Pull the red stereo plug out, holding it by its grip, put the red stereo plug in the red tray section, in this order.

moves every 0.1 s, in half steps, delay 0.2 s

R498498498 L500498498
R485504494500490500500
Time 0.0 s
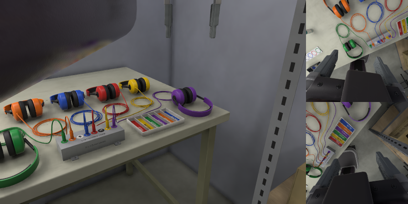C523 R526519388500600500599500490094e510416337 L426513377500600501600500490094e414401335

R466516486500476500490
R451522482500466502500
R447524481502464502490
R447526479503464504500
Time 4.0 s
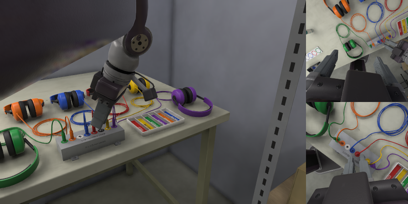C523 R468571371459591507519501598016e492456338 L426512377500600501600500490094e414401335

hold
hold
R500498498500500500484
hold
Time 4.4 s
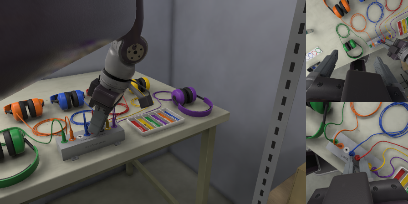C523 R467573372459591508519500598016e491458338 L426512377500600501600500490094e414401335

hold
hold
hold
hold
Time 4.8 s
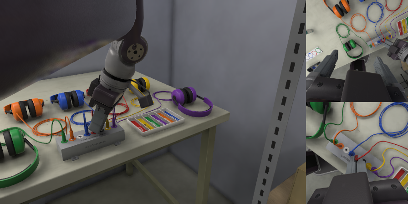C523 R467573372459591508519500598007e491457338 L426512377500600501600500490094e414401335

hold
R499490496
R499482496
R499468496 L499498496
R499460496
R500460498
R500466500
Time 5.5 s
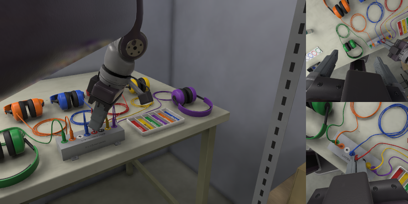C523 R467570372459591508519500598007e491454337 L426513377500600500600500490094e414401335

R500480500
R500492500
hold
hold
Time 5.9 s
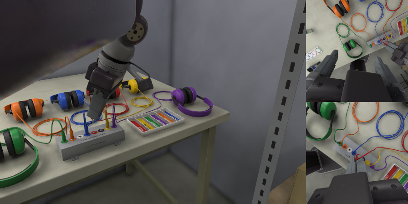C523 R467563371459591508519500598007e491448336 L426513377500600501600500490094e414401335

hold
hold
R493480511495504493500
R487462526490508485500
R486458544485512478500
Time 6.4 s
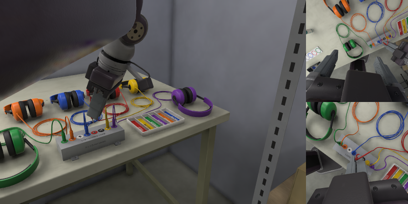C523 R467563372459591507519501598007e490446337 L426513377500600501600500490094e414401335

R488466560483514476500
R498482571482514474500
R510500571484514472500
R527514565486516472500
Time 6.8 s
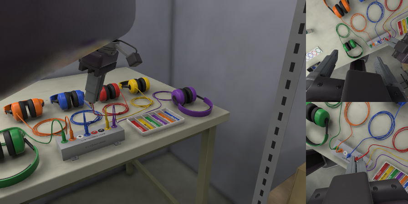C523 R464555381473596501527507596007e484440345 L426512377500600501600500490094e414401335

R542520555488516469500
R555524537490516469500
R563528520490518469500
R563532500490516469500
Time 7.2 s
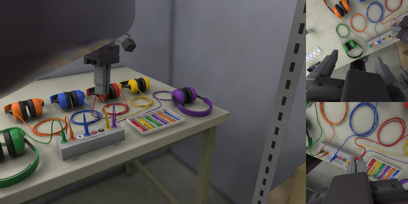C523 R471558396496599490541511590007e481454354 L426513377500600501600500490094e414401335

R560534482492514469500
R555536470492516469500e499540506 Le501502504
R547538461492516469500e495536509 Le501500504
R539538458493512475500e495534505 Le499500504
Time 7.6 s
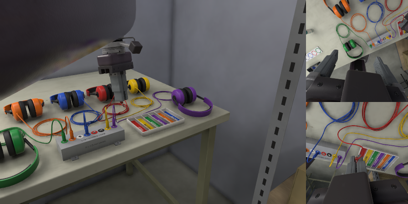C523 R484566396517597482554506584007e481464356 L426512377500600501600500490094e414401335

R531534463495508480500e498530502 Le501500504
R519520477
R505506489499500496500
hold
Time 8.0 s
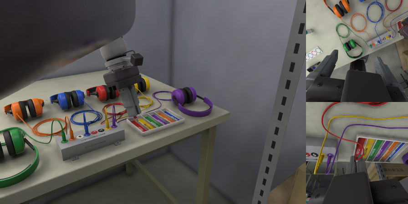C523 R492574389531592475561500579007e481470357 L426512377500600501600500490094e414400336

R500498498
R502500498
R505508493
R511516488500502500500
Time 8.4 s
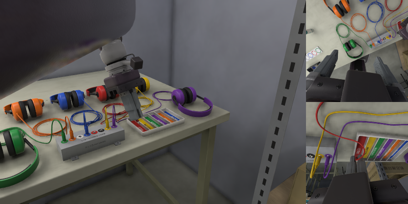C523 R492574388532591475561500579007e480470357 L426513377500600501600500490094e414401336

R509514491
R503508495500500500529
hold
hold
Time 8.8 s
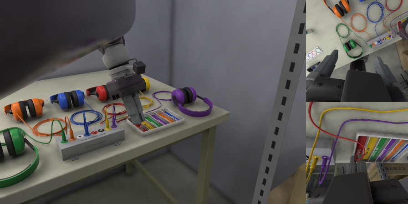C523 R494577387532591475562500579007e481472356 L426513377500600501600500490094e414401336

hold
hold
hold
hold
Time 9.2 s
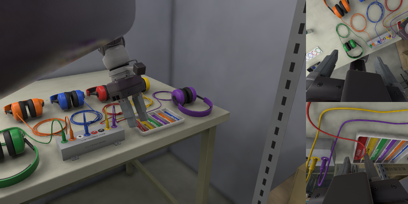C523 R494577387532591475562500579036e481473356 L426513377500600501600500490094e414401336

hold
hold
hold
hold
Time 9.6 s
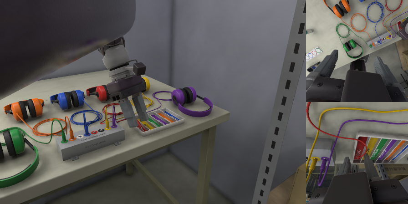C523 R494577387532591475562500579036e481473356 L426513377500600501600500490094e414401336

hold
hold
hold
hold
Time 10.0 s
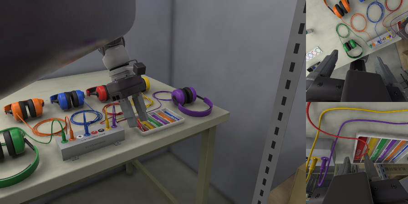C523 R494577387532591475562500579036e481473356 L426513377500600501600500490094e414401336

hold
hold
hold
hold
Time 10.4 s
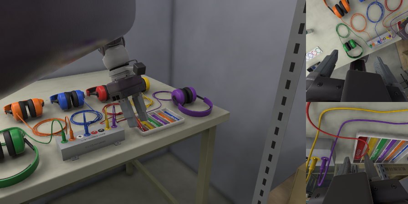C523 R494577387532591475562500579036e481473356 L426513377500600501600500490094e414401336

hold
hold
hold
hold
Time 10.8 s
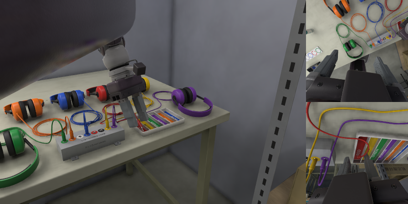C523 R494577387532591475562500579036e481473356 L426513377500600501600500490094e414401336

hold
hold
hold
hold
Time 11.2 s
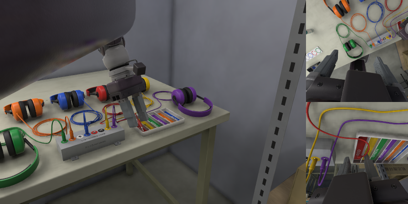C523 R494577387532591475562500579036e481473356 L426513377500600501600500490094e414401336

hold
hold
hold
hold
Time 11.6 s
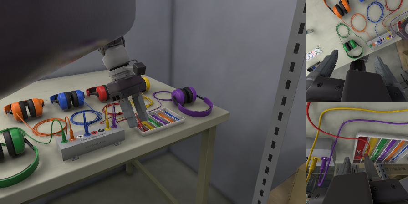C523 R494577387532591475562500579036e481473356 L426513377500600501600500490094e414401336

hold
hold
hold
hold
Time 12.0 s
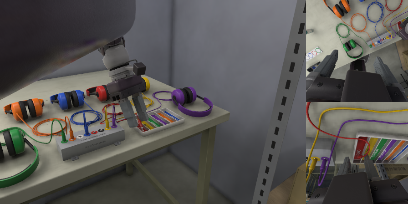C523 R494577387532591475562500579036e481473356 L426513377500600501600500490094e414401336

hold
hold
hold
hold
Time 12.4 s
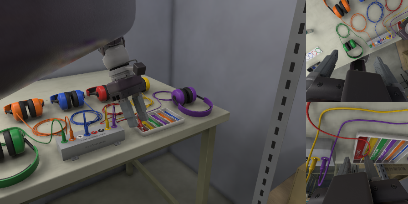C523 R494577387532591475562500579036e481473356 L426513377500600501600500490094e414401336

hold
hold
hold
hold
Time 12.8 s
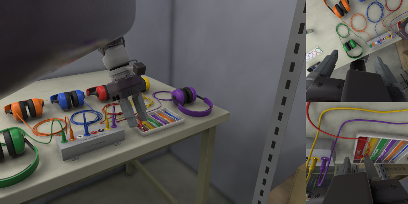C523 R494577387532591475562500579036e481473356 L426513377500600501600500490094e414401336

R497492508507508507478
R496486517514514512472
R498488512
R500494502505502503500
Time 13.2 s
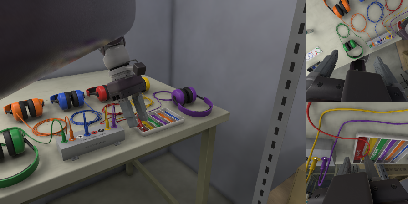C523 R494576389528593477565499576012e483469357 L426513377500600501600500490094e414401336

hold
R500498498500500500500
hold
hold
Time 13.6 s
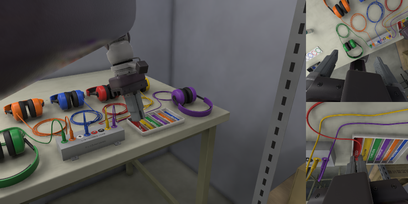C523 R494576390525595479566499575008e484468357 L426513377500600501600500490094e414401336

R498506502
R499512504
R500512502
R500508500
